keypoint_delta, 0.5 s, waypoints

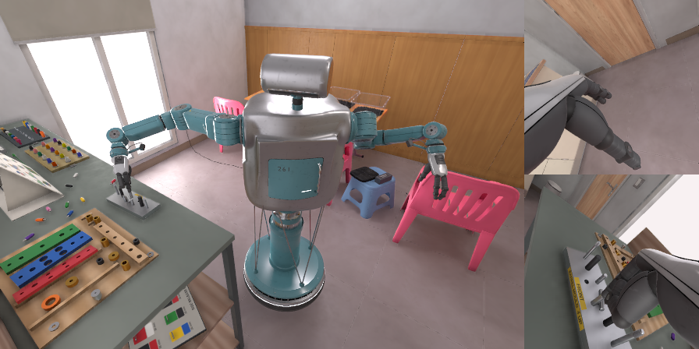R -542 619 825, 7 96 -26, 28 -27 -92, 0, tips 21 44 80, 17 47 124, 6 44 74. L 654 627 827, 0 100 0, -3 0 100, 96, tips 15 12 123, 21 -106 124, 4 -106 125. Base. Camera 676, -1 56 83, 100 1 0

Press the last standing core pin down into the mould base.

R499505497501501506501502506t500501500i500501501m500500500 L498498500500500499500500499 B500500500
